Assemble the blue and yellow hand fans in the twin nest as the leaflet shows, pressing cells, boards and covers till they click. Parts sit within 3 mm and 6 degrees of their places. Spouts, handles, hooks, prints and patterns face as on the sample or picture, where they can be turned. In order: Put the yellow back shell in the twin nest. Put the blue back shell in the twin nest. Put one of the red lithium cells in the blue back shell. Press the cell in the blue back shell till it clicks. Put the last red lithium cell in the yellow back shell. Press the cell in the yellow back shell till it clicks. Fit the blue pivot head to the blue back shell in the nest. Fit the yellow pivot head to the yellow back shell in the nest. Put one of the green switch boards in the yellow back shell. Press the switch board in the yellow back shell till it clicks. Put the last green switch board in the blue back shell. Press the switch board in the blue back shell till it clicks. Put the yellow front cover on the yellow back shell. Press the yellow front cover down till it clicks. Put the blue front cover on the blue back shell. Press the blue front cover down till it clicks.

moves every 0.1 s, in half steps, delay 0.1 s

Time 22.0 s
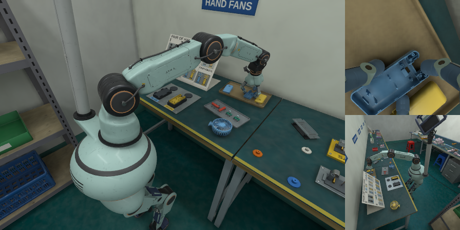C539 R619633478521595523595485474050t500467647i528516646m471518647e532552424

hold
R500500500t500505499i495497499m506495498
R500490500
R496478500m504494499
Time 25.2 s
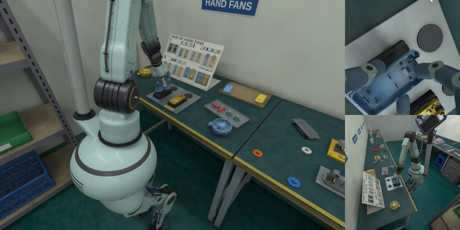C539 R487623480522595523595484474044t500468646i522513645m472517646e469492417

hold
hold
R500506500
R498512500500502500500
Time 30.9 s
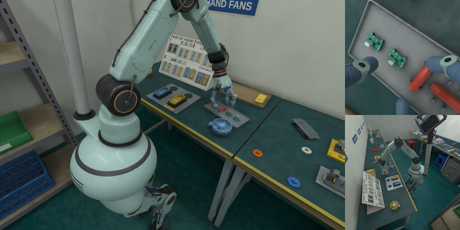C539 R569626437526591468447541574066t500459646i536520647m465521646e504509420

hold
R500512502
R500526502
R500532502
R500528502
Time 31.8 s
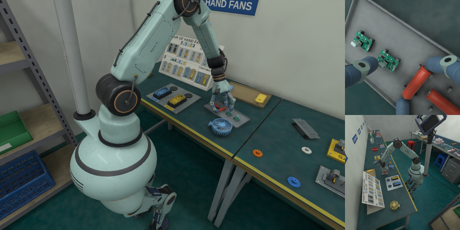C539 R569633437526591468447542574066t500459646i536520647m465521646e506512422

Rt500505500i496498500m504498500
hold
Rt500505500i496498500m504498500
Rt500501500i499500500m500499500
Rt500503499i495497499m504497499
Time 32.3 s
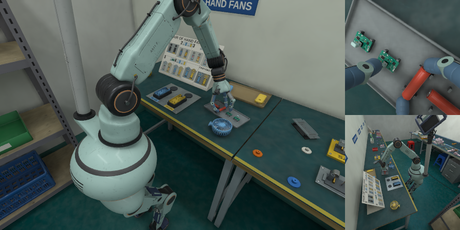C539 R569633437526591468447542574058t500464646i533519647m467519646e506512422

Rt500504499i494496498m506497499
Rt500505499i493496498m507497499
Rm507497499
R500498500
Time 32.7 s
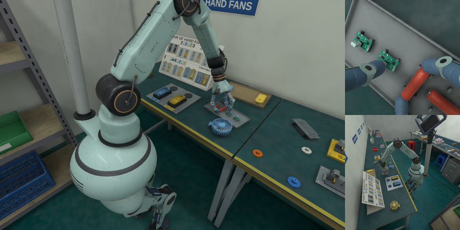C539 R569633437526591468447541574053t500469645i531517646m468517646e506512422

R500488500t500497501i498501500m502500500
R496476502498502500500
R479466510498516500500i497501501m503501500
R457462521500532500500
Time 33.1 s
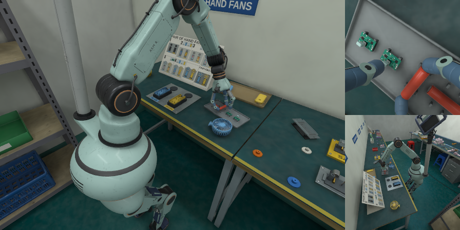C539 R567628438525591466450542576055t500466646i532518647m468517647e504510421

R436466531500546500500i496500500m504501500
R423476538498556500500m504500500
R419484541498564500500i495500499
R419490539500570500500i495499499m505499499
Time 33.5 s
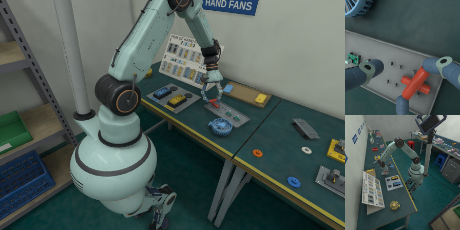C539 R551622445510591459484542589056t500466646i532518647m468518647e499509425

R419492537500578500500
R417492537500584502500i494499499m506499499
R417494539500590502500
R417494537502592502500i494498499m506498499
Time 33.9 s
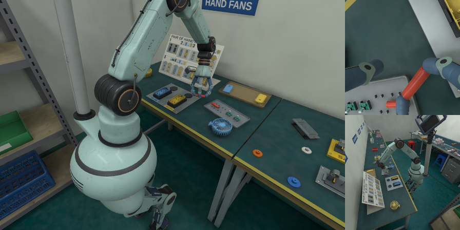C539 R532620454485591461538542582055t500466646i532518647m469518647e498510428

R418494535502594500500i493498498
R416492535500596500500m507498498
R418492535500594502500
R418492535502592502500i493499498
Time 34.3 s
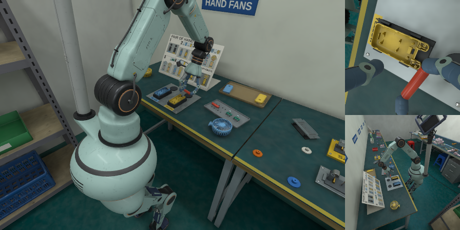C539 R516619461465591477578542546055t500466646i531517647m469517647e495507426

R416492535502590500500m508499498
R414494535502588500500i492499498
R414496535502582500500
R413500537500578500500
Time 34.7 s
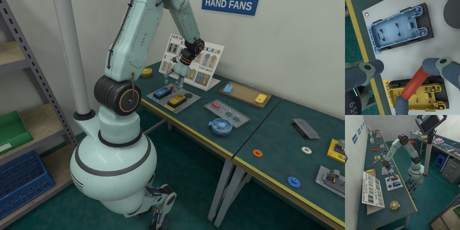C539 R495617470459591507589542483054t500466646i531517647m469517647e486498418

R420508533500572500500i491499498m509499498
R430514528502564498500
R454520517502552498500
R477520507500542500500i490499498
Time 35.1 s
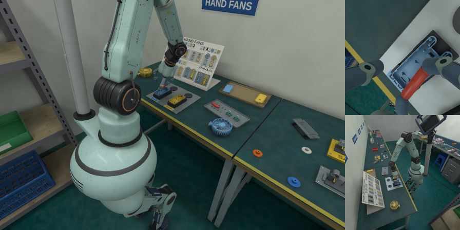C539 R480620477467591525572542444054t500466646i531517647m469517647e478494415

R494512501500524500500
Rm510499498
R500502500i490498498
Ri489498498
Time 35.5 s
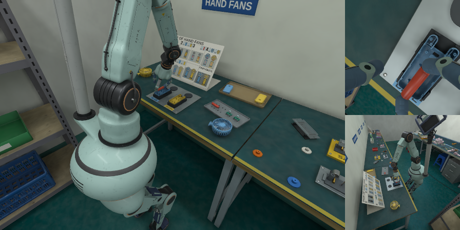C539 R480622477469591529565542437054t500466646i531518647m469517647e478494415

hold
Rm511499498
hold
R498500502i489498498
hold
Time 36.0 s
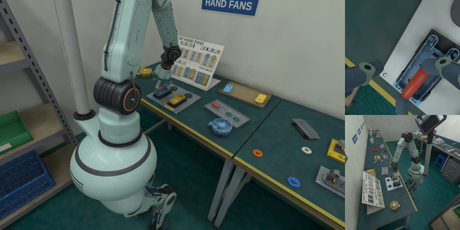C539 R479622477469591528565542437054t500466646i531517647m469517647e478494416

Ri488498497m512499498
hold
hold
R502510498498500504500m513499497
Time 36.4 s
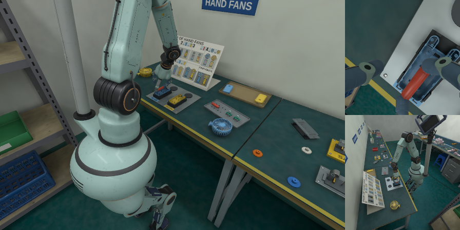C539 R479622478469591528565542437054t500466646i531517647m469518647e478494416

R502518498495500506500
R502520500i488498497m513498497
R500518500
R500512498i487498497
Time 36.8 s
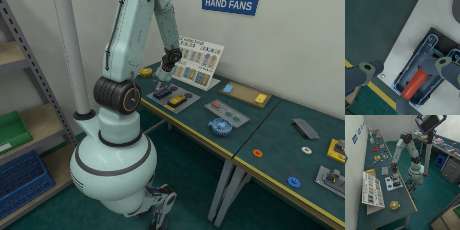C539 R479626477467591527564542436054t500466646i531517647m469518647e480496419

Rm514498496
hold
hold
Rt500491500i494503497m505504498
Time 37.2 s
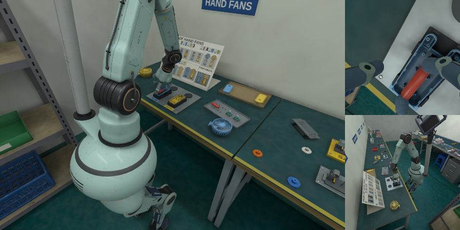C539 R480626477467591527564542436054t500466646i531517647m470517646e480496419

Ri495504497m504505498
Ri496504497m502505498
R500500500i496503498m501505499
Ri497502499m500505500
